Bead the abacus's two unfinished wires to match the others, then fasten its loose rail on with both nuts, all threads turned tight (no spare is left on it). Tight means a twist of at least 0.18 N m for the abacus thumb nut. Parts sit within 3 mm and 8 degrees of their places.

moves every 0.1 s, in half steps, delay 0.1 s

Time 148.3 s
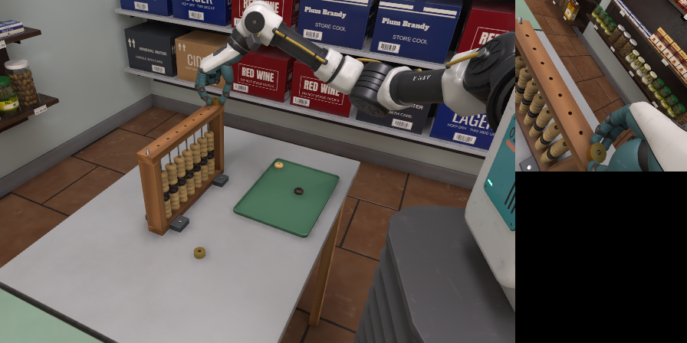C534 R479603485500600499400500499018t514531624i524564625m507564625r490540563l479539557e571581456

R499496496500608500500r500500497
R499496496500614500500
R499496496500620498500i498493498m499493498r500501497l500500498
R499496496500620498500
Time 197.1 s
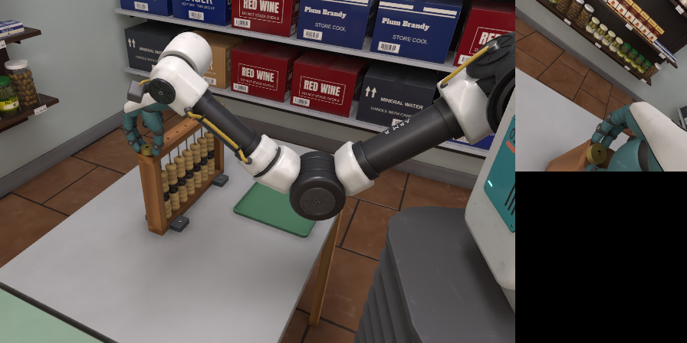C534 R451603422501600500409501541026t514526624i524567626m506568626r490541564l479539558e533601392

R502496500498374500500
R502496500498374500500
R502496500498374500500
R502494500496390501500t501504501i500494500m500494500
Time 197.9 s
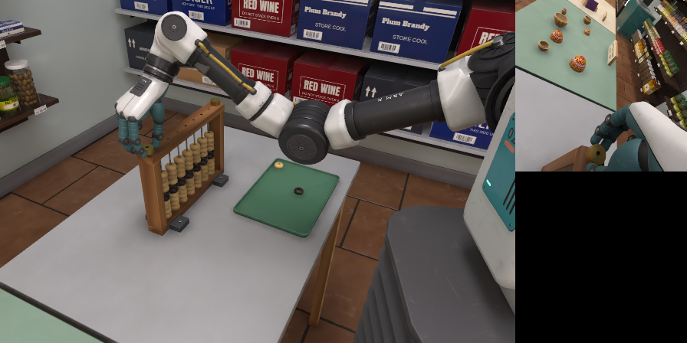C534 R450603422500600500436500423021t515528625i524563626m506563626r490541566l479539559e530588417

R506498497500588500500t501514496i499494498m500495497r500500497l501500497
R504496497500614500500t502516496i499492498m500493497
R501496496502626500500t502513497m499492497r500500497
R501496496502626500500m499491497r500500497l501500498
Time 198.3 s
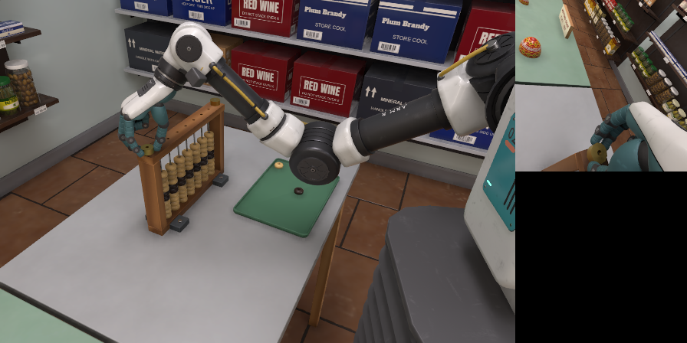C534 R451603423500600500404500471018t514531624i524563626m507564625r490541563l479539557e535597413

R501496496502626500500t503513496l501501498
R501496496502626500500m500492497r500500497l500500498
R501496496502626500500r500500497l500500498
R501496496502624498500
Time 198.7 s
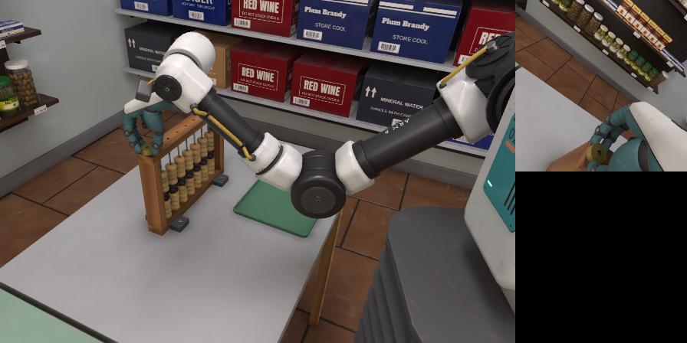C534 R451603422500600499420500561018t514530624i524563626m506564625r490540559l479539554e533601390

R501496496502626498500i498492497r500501497l500501498
R501494496502608498500t501507499i499496499m500496499r500500499l500500499
R501494496504582499500t499500500i500500501m499500500r500500501l500500501
R501492496502540500500t500498500i500502500m500502500
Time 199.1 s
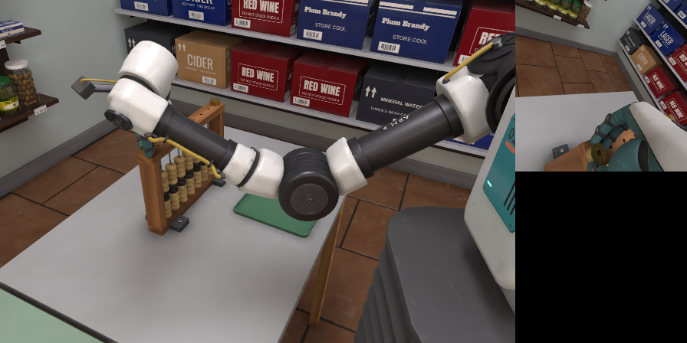C534 R450603422500600500480500598019t514529624i524564626m506564626r490541558l479540553e525591383

R501494496500498500500t500497500i500504500m500504500
R504496497500452498500
R504498497500412498500
R504498499500386500500t501499500i500502500r500500502l500500501
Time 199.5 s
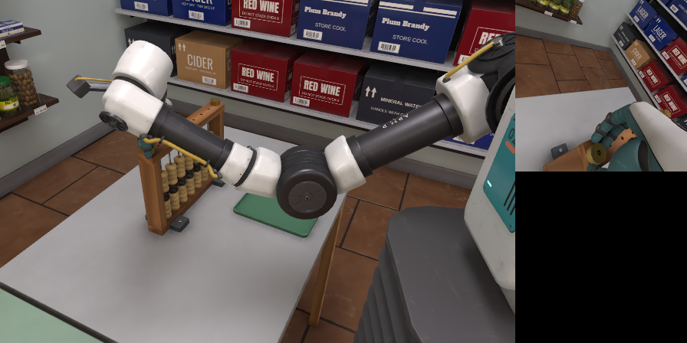C534 R451603422501600500467500594025t514527624i524567626m506568626r490541559l479540554e526592383

R502496500498376500500i500501500r500500504l500500502
R502496502498374500500r500500504
R502494500500374500500r500500504l500500502
R502496500500374502500i499500499
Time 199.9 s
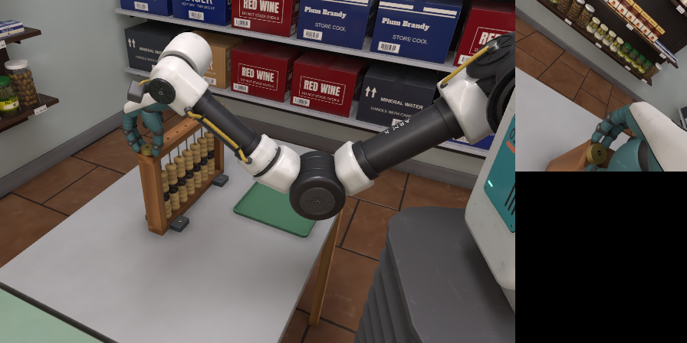C534 R451603422501600501405501531027t515526624i524568626m506568626r490540564l478540556e534601397

R502496498498374502500r500500502l500500502
R502496500498374500500
R502494500498374498500l500500502
R502494500496390501500t500505500i500491500m500494499r500500501l501500502
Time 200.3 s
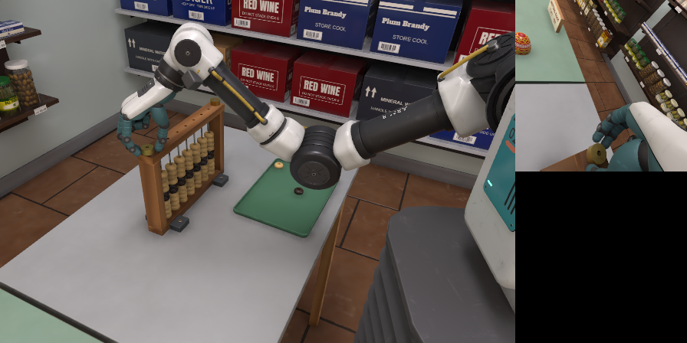C534 R451603423501600502409501459027t515526624i523568625m506568626r490540565l478540558e535598411

R502496498496420501500
Ri500496500m500494500
R504496497500504500500m500499500
R504498497500548500500t501508498i499497499m500498499r500500498l500500499
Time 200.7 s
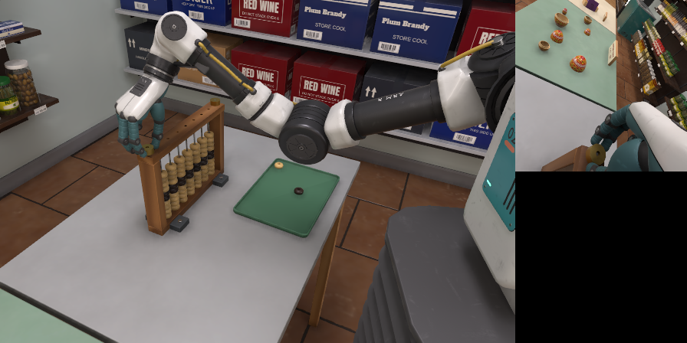C534 R450603423500600500434500425020t515528625i524564626m506563626r490540566l479540559e531588417

R504498497500588500500t501513496i499494498m500496497r500500497l500500497
R504498497500614500500t502510497i499495498m500496498
R503498495500624500500t502510497i499494498m500495498r500500497l501500497
R501496496502624500500t503511497i499493498m500494498r500500497
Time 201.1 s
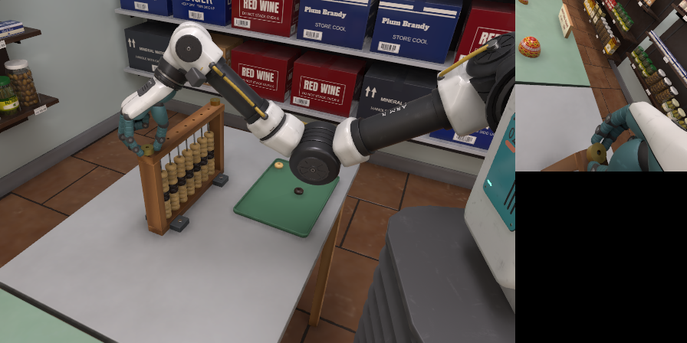C534 R451603423500600500402500482018t514531624i524564625m506564625r491540563l479540556e536599409

R501496494502624500500t503512497i499492498m500493498l500500498
R501496494502626500500r499500497l500500498
R501496494502626500500l500500498
R501496494502626498500r500501497l500501498
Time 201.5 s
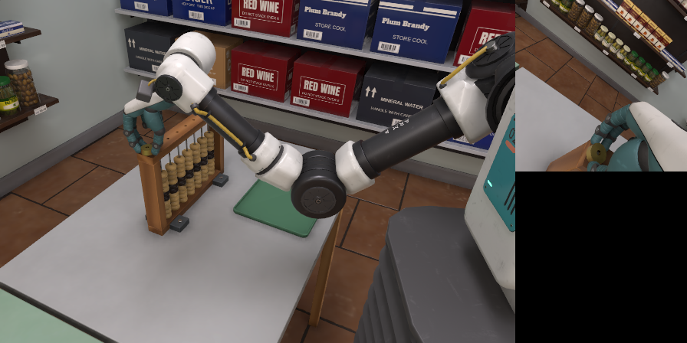C534 R451603422500600499414500552018t514530624i524563625m507564625r490540560l479540554e534602394

R499496494502626498500
R499496496502608498500
R499496496502580500500r500501498l500501499
R501496496502548500500
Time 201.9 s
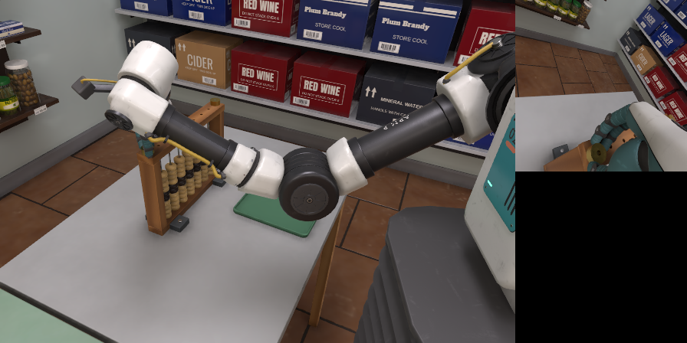C534 R451603422500600500475500597018t514530624i524563625m507564625r491541558l479541552e527594383

hold
R501496496500506498500t504513496r499501499l500501499
Rt504508498i499495499m499496498
hold
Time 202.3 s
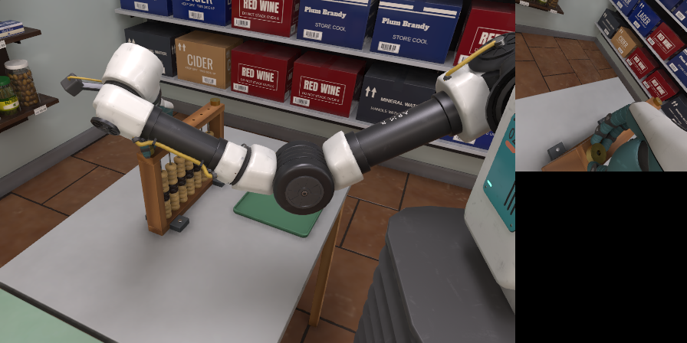C534 R451603422500600500489500599018t514530624i524563625m506564625r490542556l478542551e524589382

Rt503507498i499496498
Rt500502499i500498499m501499499
R502494498498498500500t499499500i500501500m501501500
R502494498498484500500t500497500i500503500m501503500
R502494498500464500500t500497500m500503500
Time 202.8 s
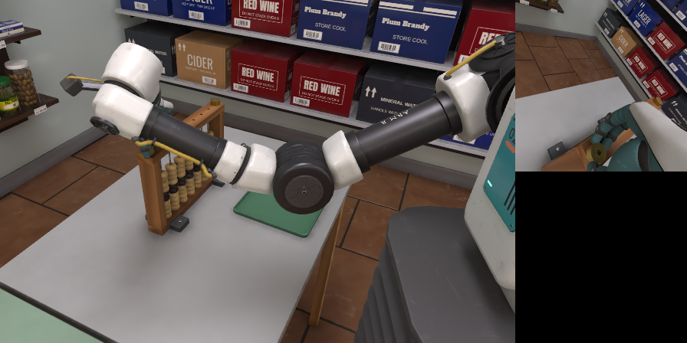C534 R451603422500600500489500599020t514530624i525565625m507565625r490542556l478542551e524589382

R504498497500428500500i500502500
R504498497500398500500
R504496499500380502500
R504496501500378502500
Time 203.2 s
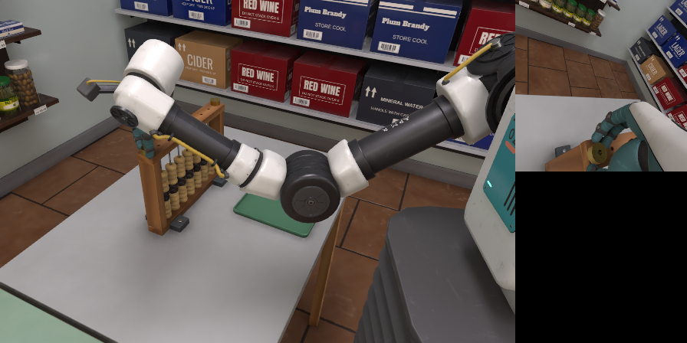C534 R450603422501600499449501586026t514527624i524567625m507568625r490542556l478542551e529596384

R504496501500374502500r500500501l500499501
R502496500500376500500r500499502l501498503
R502496500498374500500t501499500i499500500r500498506l501498506
R502496500498376500500l500499503
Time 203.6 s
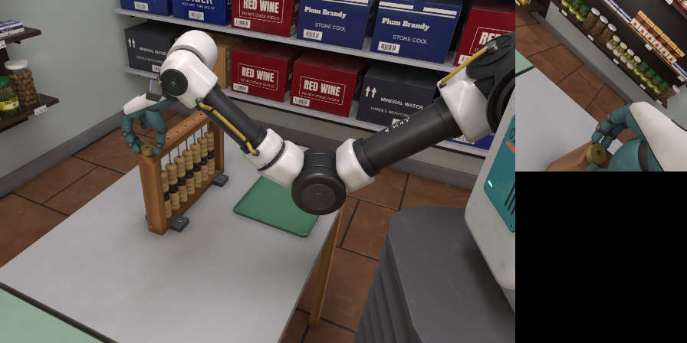C534 R451603422500600501402500521026t514527624i525567625m507568625r490542557l478541552e535601399

R502496500498374500500r500500502l501498503
R502496500498380500500t500504500i500495500m500495500r500500505l501499504
R502496500498406500500
R502496500498440500500i500495500m500495500
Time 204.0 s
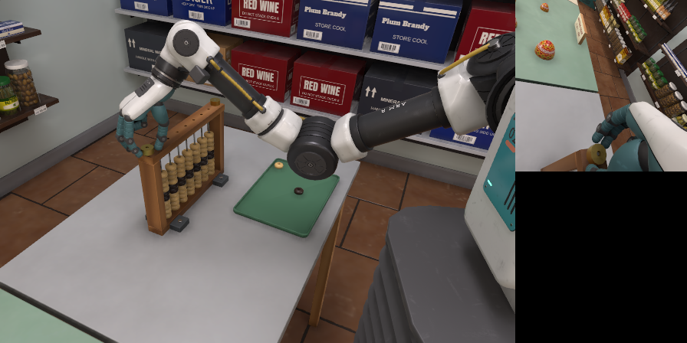C534 R451603422500600501419501442025t515527624i524567625m507567625r490541562l479539557e533593415

R504498497498484500500t500499500i500499500m500499500
R504498497500524500500t500506499i499497499m500498499r500500499l500500499
R504498497500570500500t501511497i499495498m500496498r500500497l500500497
R504498497500602498500t501514496i499493498m499494497l501500497
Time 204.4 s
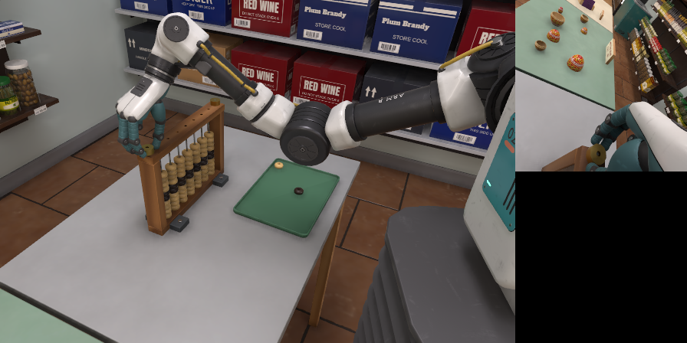C534 R450603423500600500431500428021t515528624i524564626m507564626r490541566l479539559e531589417

R504498497500620500500r500500497
R501496496502626500500t502512497i499492498m499493498r500500497l501501497
R501496496502626500500m500493498
R501496496502626498500r500500497l500500498
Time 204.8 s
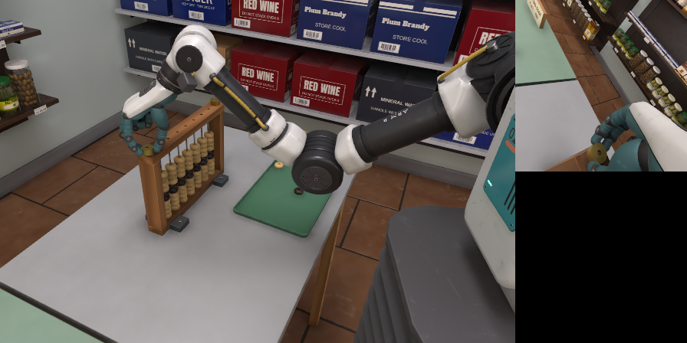C534 R451603422500600500400500492018t514530624i524563625m506564625r490540562l479539556e536600406

R501498496502626498500r500501497l500500498
R501496496502626498500
R501496496502626498500
R501496496502620498500t502509497i499494498m500495498r500500499l500501499
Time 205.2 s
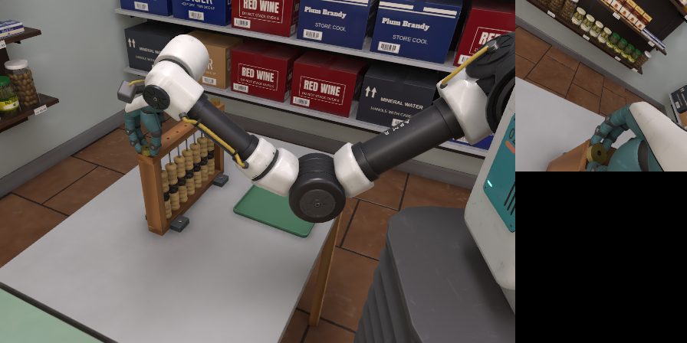C534 R451603422500600499435501576018t514530624i524563625m506563625r490541558l479540553e530597385

R501494496502596500500t501503499i500498499m500498499l500501500
R501494496502562500500t500499500i500501500m500501500r500500501l500500501
R501494496502516500500t500497500i500503500m500503500r500500501
R503494495500476498500i500503500m500503500
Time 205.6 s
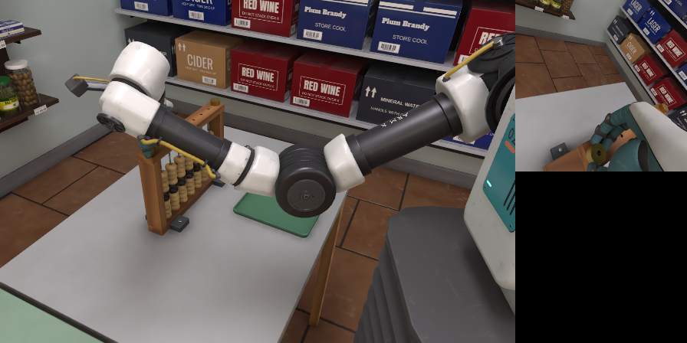C534 R450603422500600500484500599020t514529624i525564625m506564625r490541558l478541553e525591382

R504496497500430498500
R504498499498398500500
R504498499500380502500
R502496500500376502500i500501500
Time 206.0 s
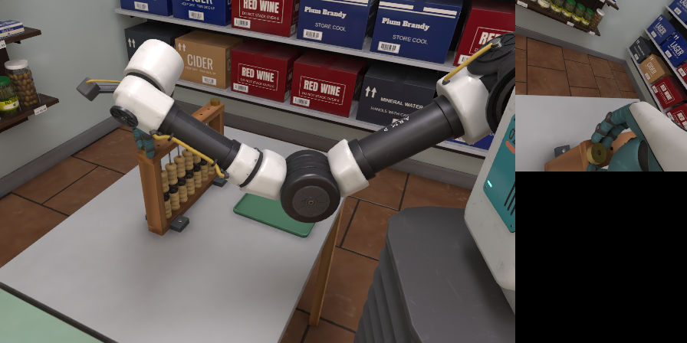C534 R451603422500600499441501581025t514527624i525567625m506567625r490541559l478540553e531599387

R502496500500374500500i499501500r500500502l500500502
R502494500500372500500l500500503
R502496500498374500500t501499501l500500503
R502496500498374500500r500500502l500500503
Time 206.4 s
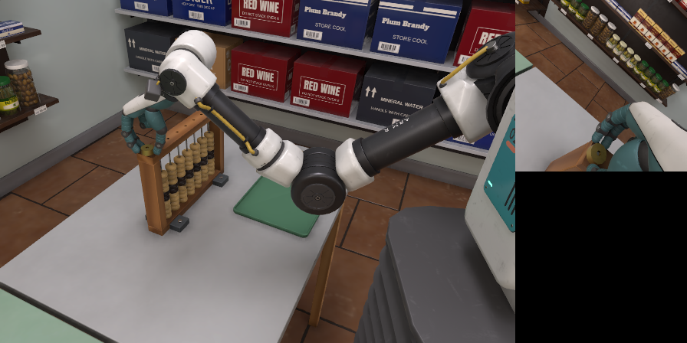C534 R451603422501600501401501511026t514527624i524567625m506567625r490541561l478540556e535600404

R502496500498374500500
R502494500498380500500t500505500i500495500m500495500r500499505l501499503
R502496498496406501500t500506500
R502496498496440501500i500495500m500495500
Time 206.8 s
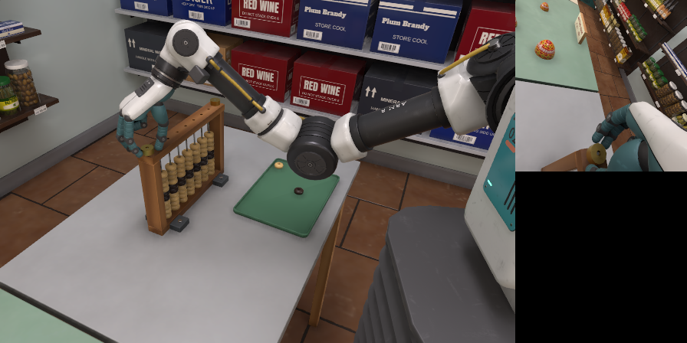C534 R451603423501600501418501442025t515527625i524567625m506566625r490541563l478540558e533593415

R504498497498484500500t500502499i500499499m500499499
R504498497500524500500t500508498i499497499m500497499r500500499l500500499
R504498497502570500500t501514496i499495498m500495497r500500497l501500497
R504498497500602500500t501515496i499493498m500493497
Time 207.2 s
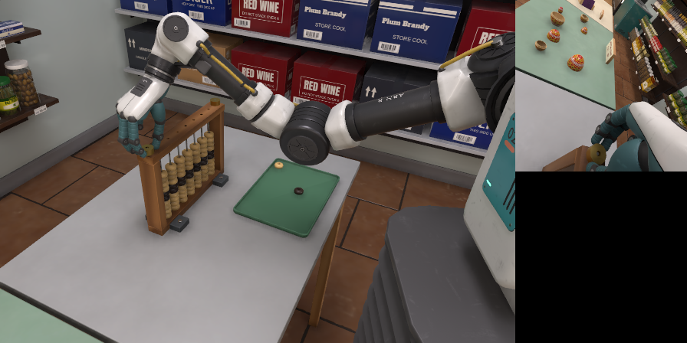C534 R451603423501600500427500431019t514530624i524564625m506564625r490540565l479539559e533592416

R503498495500622500500t502514496i499493498m500492497r500500497l501500497
R501496496500624500500r500500497l501500497
R501496496502626500500t503513496r500500497
R501498496502626500500r500500497l500500498
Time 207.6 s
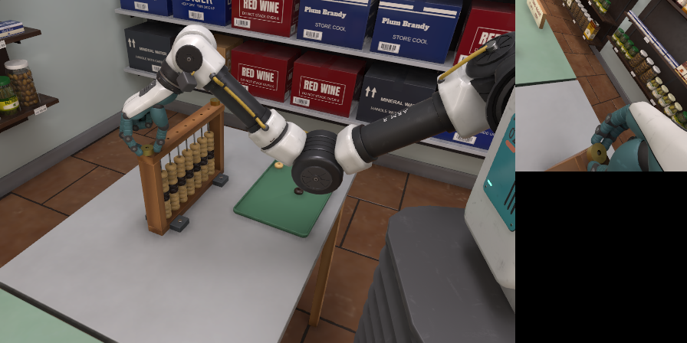C534 R451603422500600499400500493018t514531624i524564625m507564625r490540562l479539556e536600407

R501498496502626498500r500500497l500500498
R501496496502624498500
R501496496502626498500r499501498l500501498
R499496494504622497500
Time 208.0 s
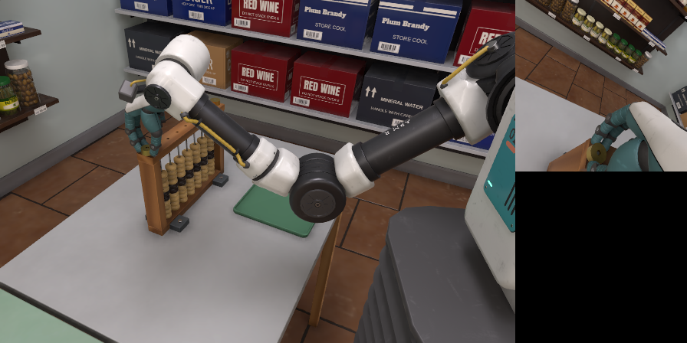C534 R451603422500600499427501568018t515531624i524564625m507564625r491540558l479539553e532600388

R499496496504596497500
R501496496502564498500
R501496496500532500500r500502499l500501499
hold
